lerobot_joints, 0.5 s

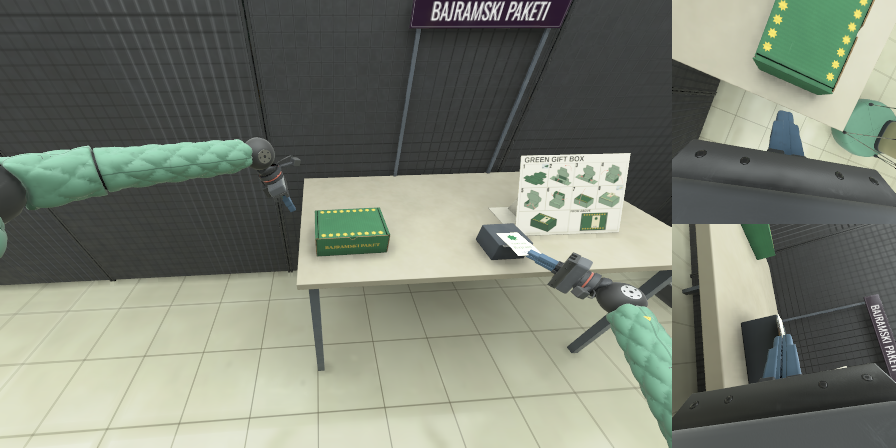R joints -14 40 29 97 -55 53 13, 645 -657 83, 82 57 0, 0 0 100, 0. L joints 93 38 -100 94 100 -63 -26, 846 90 162, 6 -33 -94, -98 -18 0, 0. Torso joints 652. Base. Camera 147 -10 643, 78 -6 -63, -7 -100 0
{"right_j1.pos": -14.4, "right_j2.pos": 40.1, "right_j3.pos": 29.3, "right_j4.pos": 97.4, "right_j5.pos": -55.2, "right_j6.pos": 52.6, "right_j7.pos": 12.6, "right_grip.pos": 0, "left_j1.pos": 92.9, "left_j2.pos": 38.4, "left_j3.pos": -100.3, "left_j4.pos": 94.5, "left_j5.pos": 100.2, "left_j6.pos": -63.0, "left_j7.pos": -26.4, "left_grip.pos": 0, "t1.pos": 652.5, "forward.pos": 0.0, "left.pos": 0.0, "turn_left.pos": 0.0}

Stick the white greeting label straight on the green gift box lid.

{"right_j1.pos": -20.2, "right_j2.pos": 40.7, "right_j3.pos": 32.5, "right_j4.pos": 105.5, "right_j5.pos": -56.1, "right_j6.pos": 49.3, "right_j7.pos": 17.9, "right_grip.pos": 0, "left_j1.pos": 92.9, "left_j2.pos": 38.3, "left_j3.pos": -100.3, "left_j4.pos": 94.2, "left_j5.pos": 100.3, "left_j6.pos": -63.1, "left_j7.pos": -26.5, "left_grip.pos": 0, "t1.pos": 651.6, "forward.pos": -0.1, "left.pos": 0.0, "turn_left.pos": 0.0}
